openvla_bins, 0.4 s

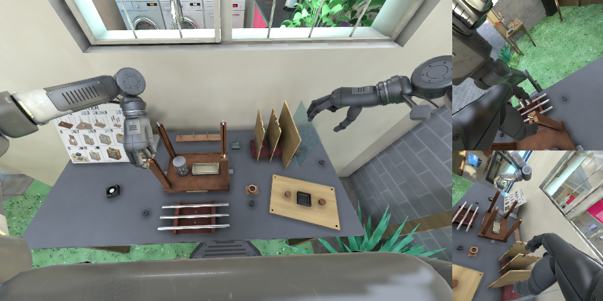R 307 -89 507, -17 50 85, -89 -45 9, 72, tips 15 2 124, 24 88 126, 6 91 125, -10 40 66, -21 39 60. L -265 21 526, 0 61 80, -13 -79 60, 40, tips 15 -19 124, 24 -74 126, 6 -74 125, -10 -40 66, -22 -39 60. Base. Head -2 54. Camera 712, 0 -59 -81

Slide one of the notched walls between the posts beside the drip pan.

92 102 188 125 104 84 97 128 138 128 128 116 128 128 116 128 128 128 128 128 128 128 107 118 117 125 101 81 105 128 128 128 128 128 128 128 128 128 128 128 128 128 128 128 128 128 128 128 128
